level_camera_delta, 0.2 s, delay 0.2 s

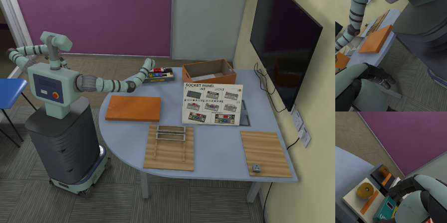R -150 1356 1915, 1 100 1, -16 -1 99, 37, tips 11 13 104, 20 63 105, 5 63 105. L -834 1289 1864, 0 100 0, -86 0 51, 54, tips 13 -6 104, 20 -72 106, 5 -73 105. Base. Camera 1419, 1 68 73, 100 -2 0

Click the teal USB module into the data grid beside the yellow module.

R500510499499499501485t506544480i498477493m500477491 L500500500500500500499t500501500i500500500m500500500 B500500500
